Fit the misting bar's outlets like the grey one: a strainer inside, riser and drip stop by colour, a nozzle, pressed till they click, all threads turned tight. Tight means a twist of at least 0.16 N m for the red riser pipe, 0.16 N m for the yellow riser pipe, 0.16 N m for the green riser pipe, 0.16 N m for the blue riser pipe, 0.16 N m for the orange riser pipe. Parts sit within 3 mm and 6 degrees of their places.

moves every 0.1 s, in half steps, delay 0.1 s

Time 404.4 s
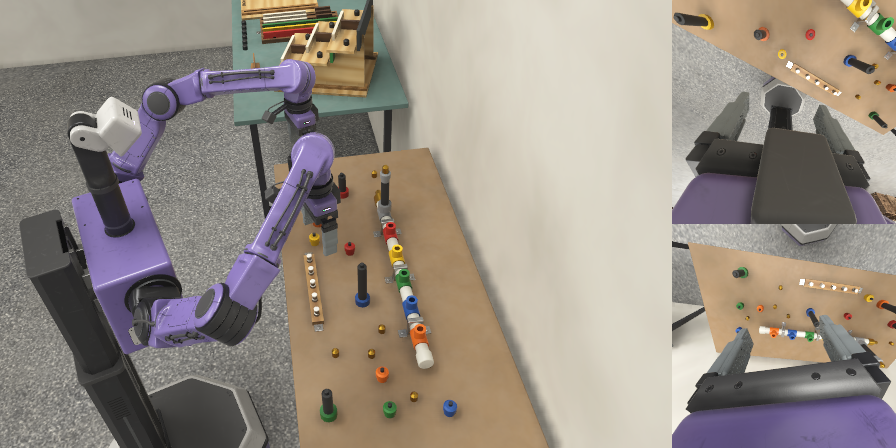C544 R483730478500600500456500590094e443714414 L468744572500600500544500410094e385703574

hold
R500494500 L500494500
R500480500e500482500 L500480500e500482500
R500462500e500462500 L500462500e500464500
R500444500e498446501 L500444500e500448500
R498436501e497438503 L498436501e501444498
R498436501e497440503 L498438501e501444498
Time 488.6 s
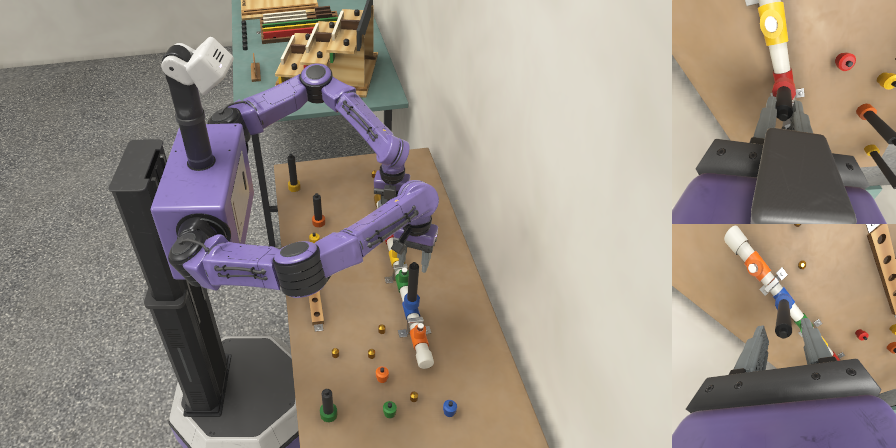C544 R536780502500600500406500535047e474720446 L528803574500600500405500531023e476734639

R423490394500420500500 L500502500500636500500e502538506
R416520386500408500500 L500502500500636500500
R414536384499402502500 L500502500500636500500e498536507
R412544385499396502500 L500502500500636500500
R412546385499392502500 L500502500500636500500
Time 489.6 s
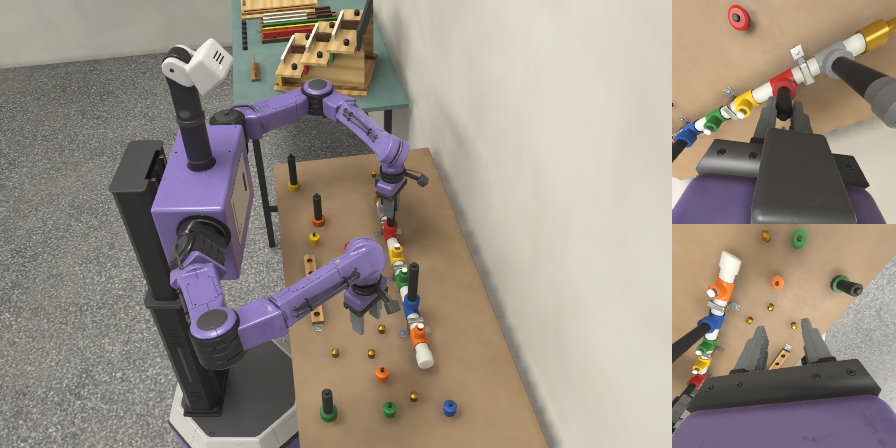C544 R505786459501600500439501420047e436730411 L528803574500600500559500580023e476747641

R415548388499402502500 L499502498500554500500
R416550394499410502500 L499502498500542500500
R429554409499428502500 L499502498500538500500
R446558429498446501500 L499502498500536500500
R465554455498468501500 L499502498500536500500e501512498
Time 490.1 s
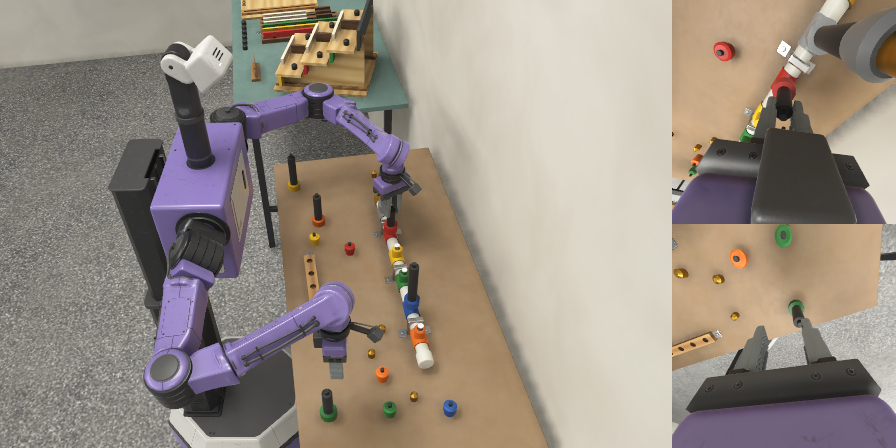C544 R489795438501600501501501400047e411754406 L528803574500600500588500548023e476750641

R483544475e470522506 L499502498500536500500
R494528491 L499502498500526500500
L499502498500514500511
L499502498500496500500
L500500500500480500500
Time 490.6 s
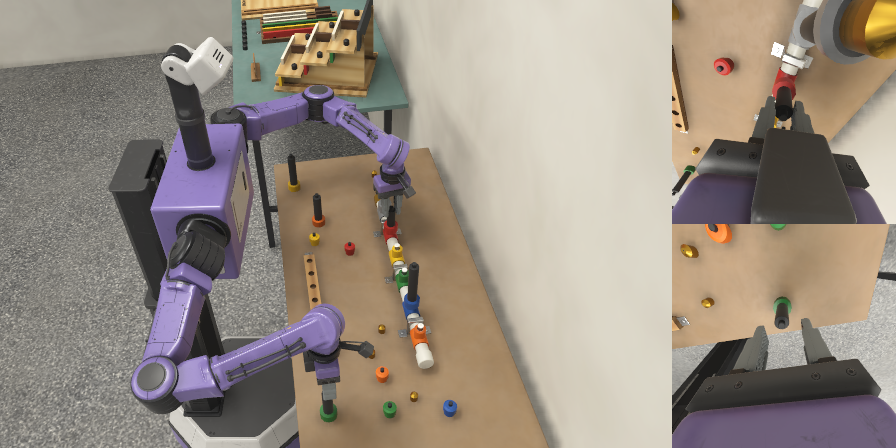C544 R484803432501600500515500401047e405760408 L527803574500600500596500529034e476751640

L500498500500470500500
L501498502500466500500
L500500500500464500500
L500500500498460501500e499496502
L500500500500442500500
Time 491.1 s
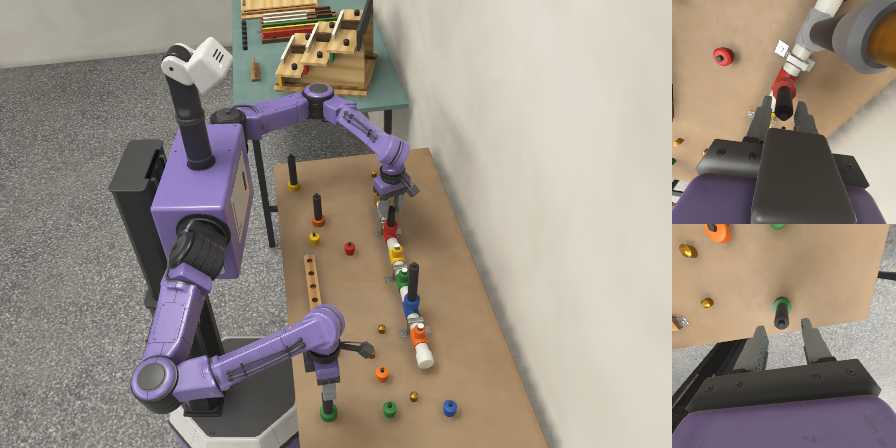C544 R484803432501600500515500401047e405760408 L528803574500600500589500545034e476750640

L500500500500422500500
L500500500500406500500e499482502
L500500500500404500500
L500498500500430500500
L500500500500462500466
